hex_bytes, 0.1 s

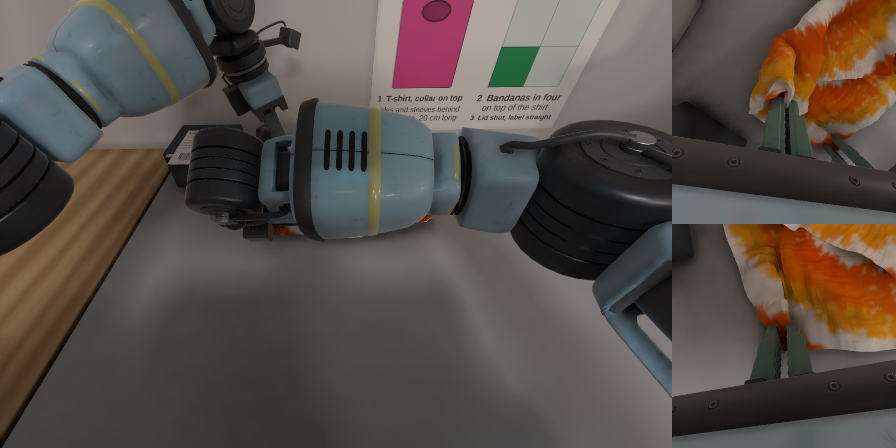R -100 343 351, 1 83 56, 100 -2 1, 8. L -97 269 473, 24 97 9, 48 -4 -88, 2. Base. Head 0 45. Camera 360, 0 71 71, 100 0 0

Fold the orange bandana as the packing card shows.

81381E7CF8397EE7E3F5C8058057E181280D820FFF800800800800800
